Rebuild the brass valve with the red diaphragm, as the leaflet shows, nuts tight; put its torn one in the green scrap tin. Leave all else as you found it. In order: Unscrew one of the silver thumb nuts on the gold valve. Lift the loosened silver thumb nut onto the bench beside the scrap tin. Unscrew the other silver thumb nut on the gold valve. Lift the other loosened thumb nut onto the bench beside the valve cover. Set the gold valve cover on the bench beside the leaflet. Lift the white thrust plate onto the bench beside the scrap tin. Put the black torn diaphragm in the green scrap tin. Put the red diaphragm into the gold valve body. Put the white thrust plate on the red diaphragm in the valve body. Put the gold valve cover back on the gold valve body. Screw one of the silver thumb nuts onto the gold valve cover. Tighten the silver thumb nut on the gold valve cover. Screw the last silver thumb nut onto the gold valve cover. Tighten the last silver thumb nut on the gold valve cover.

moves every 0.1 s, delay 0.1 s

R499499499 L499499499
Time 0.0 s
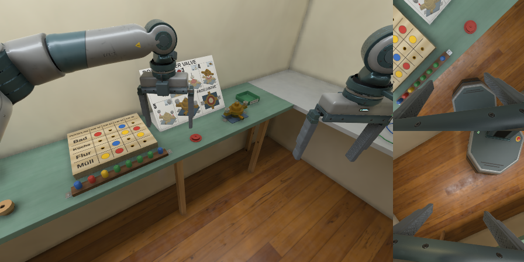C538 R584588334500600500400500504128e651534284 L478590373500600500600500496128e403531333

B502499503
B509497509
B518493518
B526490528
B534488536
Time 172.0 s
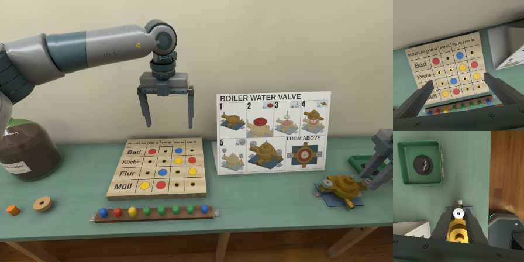C538 R638624340500600500496500400033e663548259 L477590373500600500600500496128e402531333

R499499499500429500500
R499498499500429500500
R499498500500429500500
R499499499500429500500
R499499499500429500500e499497502
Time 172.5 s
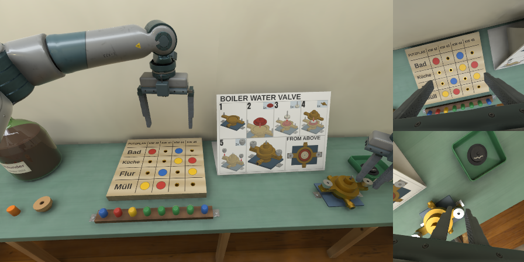C538 R639624340500600500584500447033e663548259 L477591373500600500600500496128e402531333

R499499499500429500500
R499498499500429500500
R499498499500429500500
R499499499500429500500
R499499499500429500500
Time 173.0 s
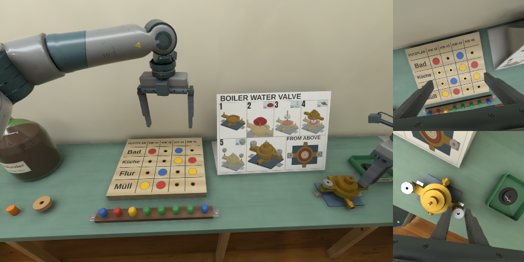C538 R638624340500600500589500546033e663547259 L477590373500600500600500496128e402531333

R499499499500429500500e499498503
R499498499500429500500
R499498499500429500500
R499498499500429500500
R500499499500429500500
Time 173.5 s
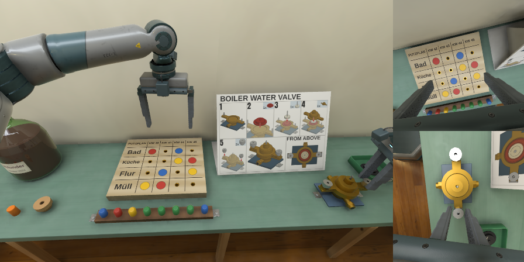C538 R638624340500600500504500600033e663548259 L477591373500600500600500496128e402531333

R500499499499429500500e499499503
R499499499499430500500
R499498500500429500500
R499498499500429500500
R499499499500433500500e499499503
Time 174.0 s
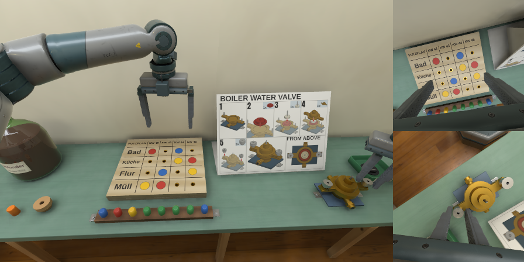C538 R638624340500600500416500554033e663548259 L477591373500600500600500496128e402531333

R499499499500452500500
R499498500500478500485
R499498499500514499500
R499499499500543499500
R499499499500562499500
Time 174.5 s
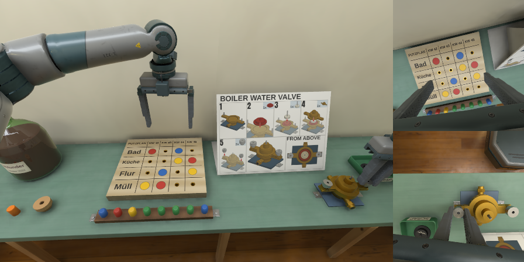C538 R638624340500600500402500518026e663548259 L477590373500600500600500496128e402531333

R499498499500569500500e499499503
R499498499500571500500
R499498499500571500500
R499498499500571500500e499498503
R499498499500571500500
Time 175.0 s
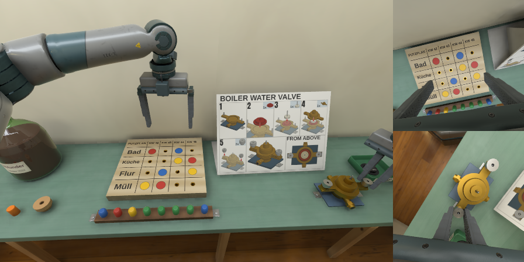C538 R639624340500600500462500593026e663548259 L477590373500600500600500496128e402531333

R499498500500571500500
R499498500500571500500
R499498500500571500500e499499503
R499498500500571500500
R499498500500571500500
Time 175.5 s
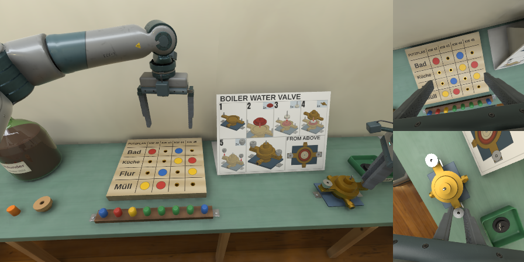C538 R639624340500600500561500579026e663548259 L477591373500600500600500496128e402531333

R499498500500571500500e499498503
R499498500500571500500
R499498501500571499500
R499498501500571499500
R499498501501571499500e499496502
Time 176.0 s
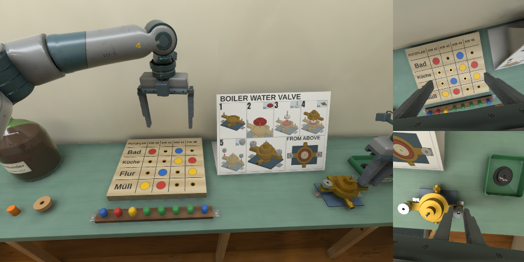C538 R638625340500600499599500487026e663548259 L477591373500600500600500496128e402531333

R499498501501571499500
R500498501501571499500
R500498501500571499500
R500498500500571499500
R500498500500572499500
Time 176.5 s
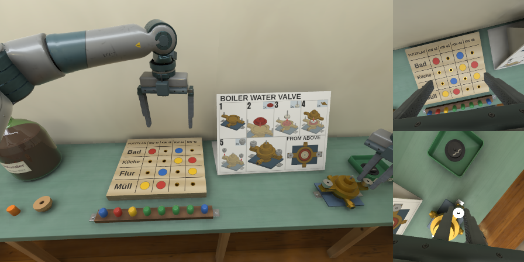C538 R638624340500600500539500408026e663547259 L477590373500600500600500496128e402531333

R500498500500572499500e499497503
R499498500501572500500
R499498500501568500500
R499498500500549500500
R499498500500527500500
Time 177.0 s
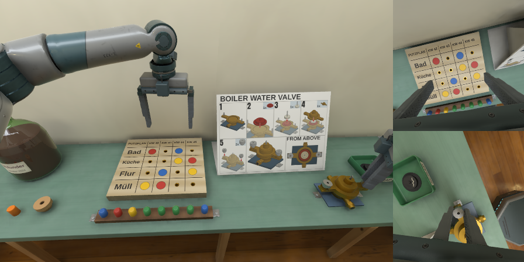C538 R639624340500600500442500419026e663548259 L477591373500600500600500496128e402531333

hold
R500498500500504500490
hold
hold
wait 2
R500498500500478500510
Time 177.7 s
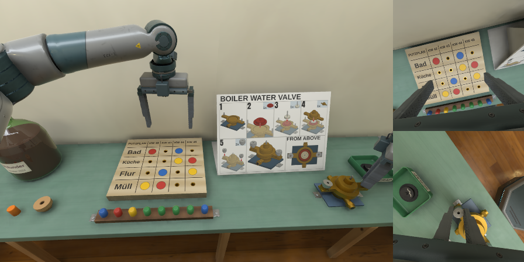C538 R638624340500600500431500427025e663548259 L477591373500600500600500496128e402531333

R500498499500454500508e499499503
R499499499500437500500
R499499499500435500500
R499499499501453500500
R499499499500478500485
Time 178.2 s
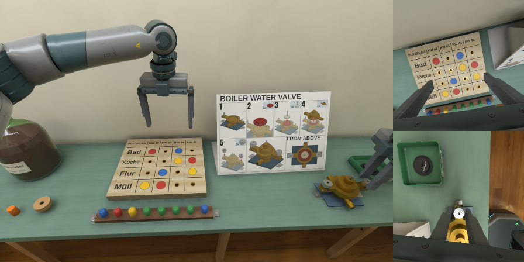C538 R639624341500600500493500400033e663548259 L477591373500600500600500496128e402531333

R499499499500514500500e499496502
R499498500500543500500
R499498500500562500500
R499498500501565500500
R499498500501549500500
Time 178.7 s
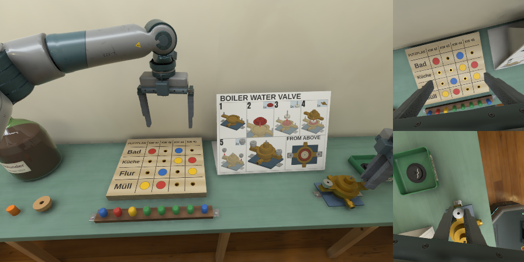C538 R639624340500600500458499409027e663547259 L477590373500600500600500496128e402531333

hold
R499499500500510500490
hold
hold
hold
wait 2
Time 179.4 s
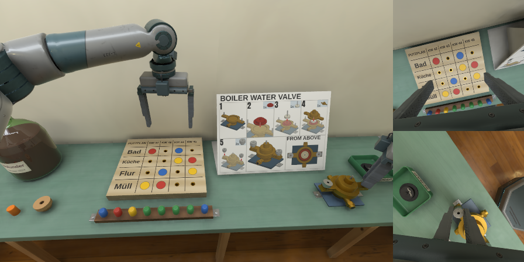C538 R638624340500600500432500427025e663547259 L477590373500600500600500496128e402531333

R500499500500502499513
hold
hold
R499498499500501500500
R498490498500500500522
R499474498
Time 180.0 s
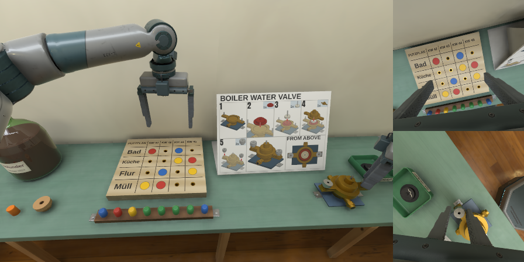C538 R639624341500600500431500428038e663547259 L477590373500600500600500496128e402531333

R501457498500500500523
R504443497e499485499
R512439492500500500522e500485495
R524441486
R536452480500500500523
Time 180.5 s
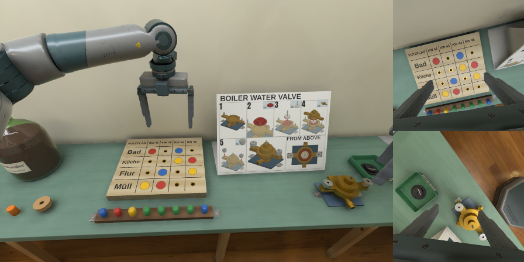C538 R640607340500600500431500428105e663544257 L477590373500600500600500496128e402531333

R547466475
R547483475
R540500478
R527507484
hold
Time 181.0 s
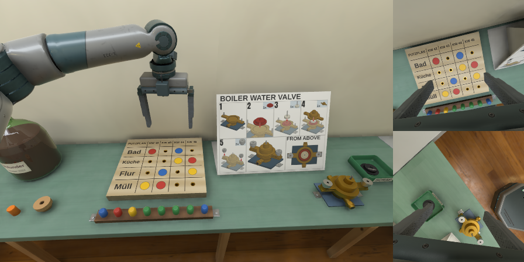C538 R658595331500600500431500428128e666545248 L477590373500600500600500496128e402531333

hold
hold
hold
hold
hold
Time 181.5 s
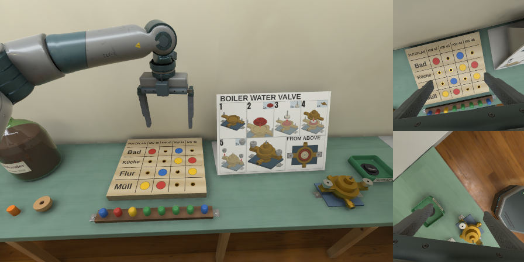C538 R661597329500600500431500428128e666546245 L477591373500600500600500496128e402531333

R499499499
hold
hold
hold
hold
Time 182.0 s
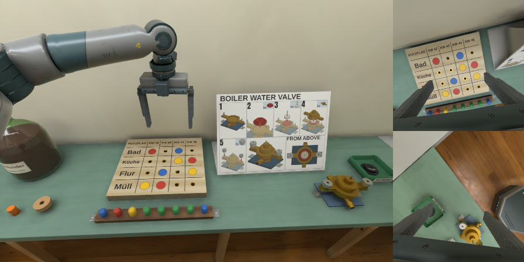C538 R661597329500600500431500428128e666546245 L477591373500600500600500496128e402531333

done
